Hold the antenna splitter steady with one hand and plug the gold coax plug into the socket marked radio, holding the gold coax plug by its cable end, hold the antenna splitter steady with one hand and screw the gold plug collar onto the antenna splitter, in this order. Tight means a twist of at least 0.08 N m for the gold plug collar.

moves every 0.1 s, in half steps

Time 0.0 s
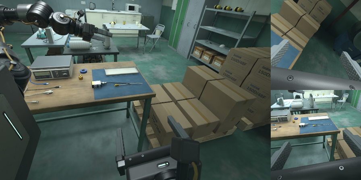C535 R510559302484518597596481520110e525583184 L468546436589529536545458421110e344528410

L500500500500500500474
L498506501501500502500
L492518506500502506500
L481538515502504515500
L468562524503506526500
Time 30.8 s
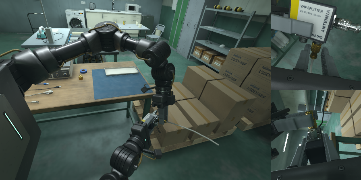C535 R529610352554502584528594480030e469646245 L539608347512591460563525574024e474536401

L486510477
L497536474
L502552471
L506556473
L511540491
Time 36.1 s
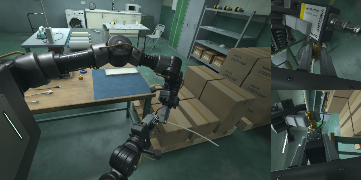C535 R529610351554503584527594479030e469646245 L538608346473559424558573536017e487546383

hold
L496498499495502503500
hold
hold
hold
L499500498499500502513
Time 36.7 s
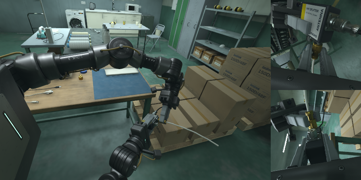C535 R529610351554503584527594479030e468646245 L538608346471557423557575534017e488547381

hold
hold
L500498500
hold
L499498502
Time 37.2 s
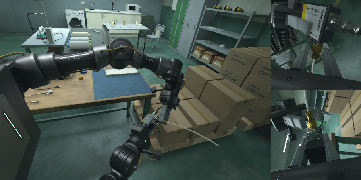C535 R529610351554502584528594480030e469646244 L538607346470556423557575533030e488547381

L502492507
L506482516
L507472525501502496500
L508464531503504488500
L503464532510508474540
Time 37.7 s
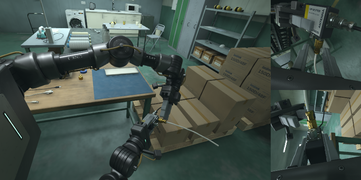C535 R529610351554502584527594480030e469646244 L539603350471558424559573533030e488544381

L497472526517514455540
L485484516526522439540
L476492510535530427532
L473496507543538421500
L475498507550544421500e418432562
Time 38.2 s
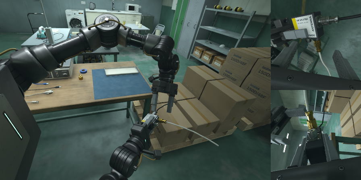C535 R529610352554502584528594480030e469646244 L536599355494583444592526529076e473529398

L476502505554548426500e432428533
L474502505560548434500
L474504505567550442500
L473504507573550448500
L473504507573548456500
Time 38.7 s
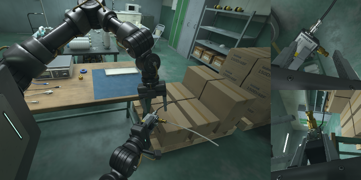C535 R529610351554502584528594480030e469646244 L530600356527595482595471489076e461512400

L475502507568542465500e514464450
L481502507555532476500e521482454
L489502503540522484500
L495502503523512492500
hold
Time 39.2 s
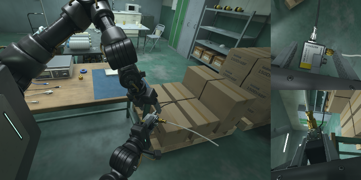C535 R529610351554502584528594480030e469647244 L526601357549586515577465446076e465506390

hold
L500500500500500500500
hold
L499500498500500500496
L498506493
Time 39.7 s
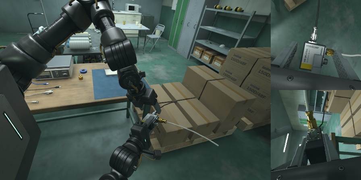C535 R529610351554502584528594480030e469647244 L525601357549586516577466446075e465506389

L499516487
L499526483
L499532481500498500500
L502530484
L503524488
